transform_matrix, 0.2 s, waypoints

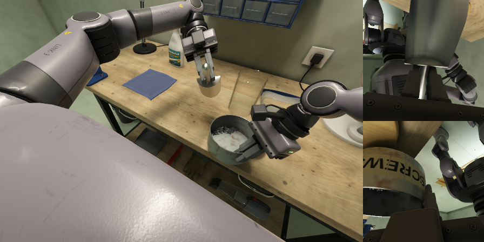R 371 17 91, -31 37 -87, -70 -71 -5, 8. L 475 188 215, -55 -62 -56, 55 -77 31, 17. Camera 124 44 443, 56 37 -74, 55 -83 0
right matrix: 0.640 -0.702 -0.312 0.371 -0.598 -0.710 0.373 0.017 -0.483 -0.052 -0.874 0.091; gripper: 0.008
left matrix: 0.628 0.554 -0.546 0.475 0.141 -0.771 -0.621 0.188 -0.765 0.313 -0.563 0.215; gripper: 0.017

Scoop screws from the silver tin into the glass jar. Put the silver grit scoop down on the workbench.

right matrix: 0.641 -0.702 -0.310 0.371 -0.597 -0.710 0.375 0.017 -0.483 -0.055 -0.874 0.091; gripper: 0.000
left matrix: 0.508 0.658 -0.555 0.474 0.136 -0.698 -0.703 0.174 -0.850 0.282 -0.444 0.232; gripper: 0.000
